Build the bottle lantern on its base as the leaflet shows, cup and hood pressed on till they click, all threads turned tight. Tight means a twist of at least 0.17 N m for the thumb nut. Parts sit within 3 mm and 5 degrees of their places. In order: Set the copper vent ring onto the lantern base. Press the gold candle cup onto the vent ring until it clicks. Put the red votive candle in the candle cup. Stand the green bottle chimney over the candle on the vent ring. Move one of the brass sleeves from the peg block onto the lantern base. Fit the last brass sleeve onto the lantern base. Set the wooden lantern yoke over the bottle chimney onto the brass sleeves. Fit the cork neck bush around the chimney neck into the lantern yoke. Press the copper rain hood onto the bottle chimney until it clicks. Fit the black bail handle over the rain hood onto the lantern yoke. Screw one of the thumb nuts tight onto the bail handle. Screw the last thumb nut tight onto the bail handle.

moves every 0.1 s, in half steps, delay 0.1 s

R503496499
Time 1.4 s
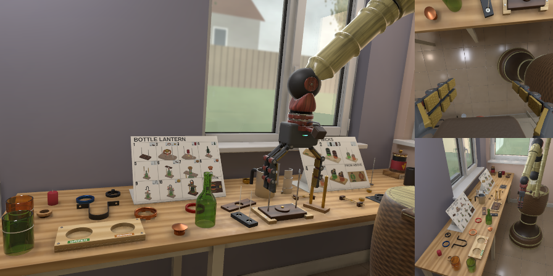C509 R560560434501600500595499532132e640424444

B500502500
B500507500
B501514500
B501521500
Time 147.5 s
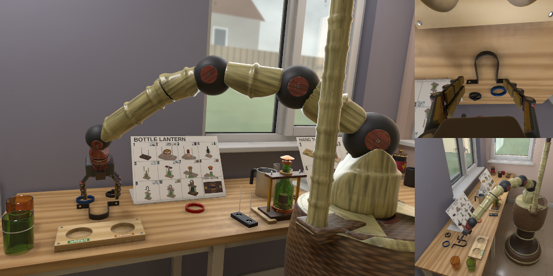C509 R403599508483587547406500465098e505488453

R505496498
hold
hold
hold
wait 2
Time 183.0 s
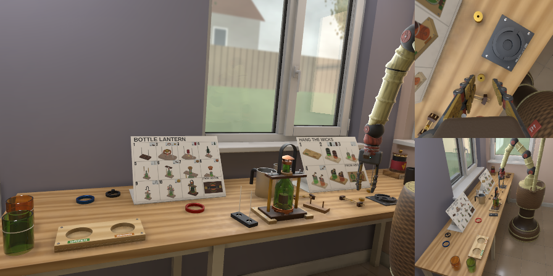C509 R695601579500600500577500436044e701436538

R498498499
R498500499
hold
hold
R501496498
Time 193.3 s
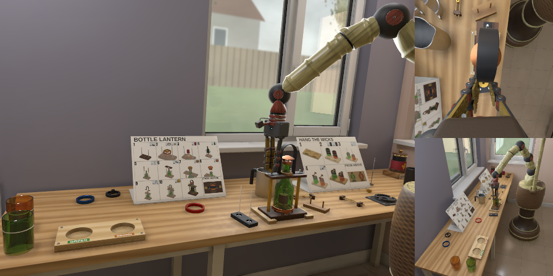C509 R567567522500600500545500411022e646435493

R505508498
R505510498
hold
R501498498500500500500
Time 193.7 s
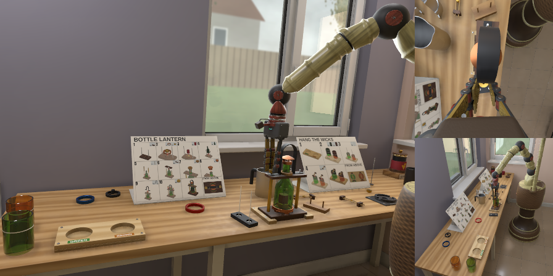C509 R567567522500600500545500411022e646435493

R503496499
hold
hold
hold
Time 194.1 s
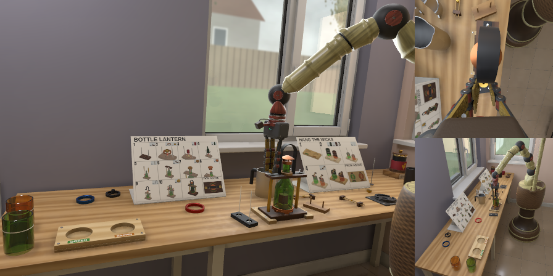C509 R567567522500600500545500411022e646435493

hold
hold
R505500498
R504504497
R503508499
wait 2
R504504500
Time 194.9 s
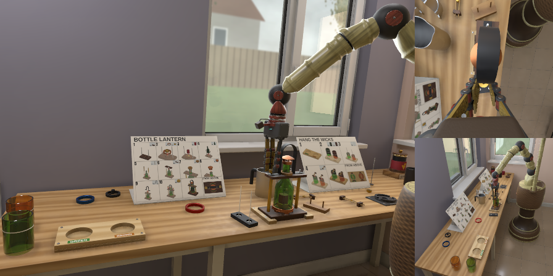C509 R567567522500600500545500411022e646435493

R503500502
R502498501
R501498498
hold
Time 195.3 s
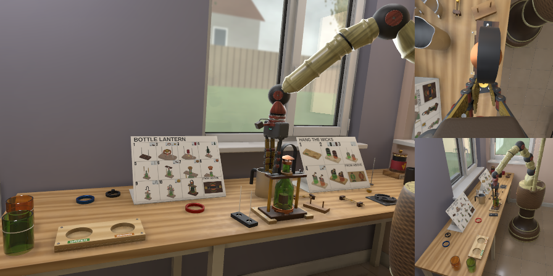C509 R567567522500600500545500411022e646435493

R502498497
R503498495
R505498496
R506498497
R507498499
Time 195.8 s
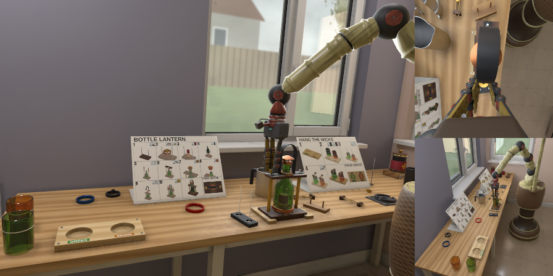C509 R567567522500600500545500411022e646435493

hold
R506498501
R503498502
hold
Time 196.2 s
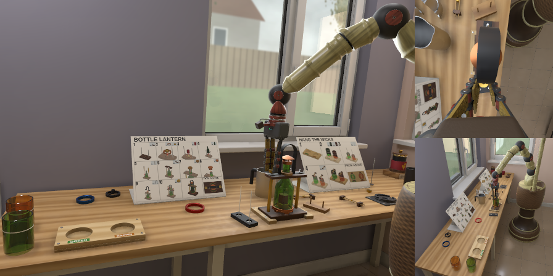C509 R567567522500600500545500411022e646435493

R503498499
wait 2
R503500499
R503504499
R503508499
hold
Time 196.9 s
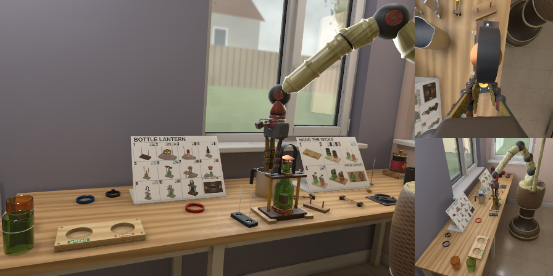C509 R567567522500600500545500411022e646435493

R503510499
hold
R503496499
hold
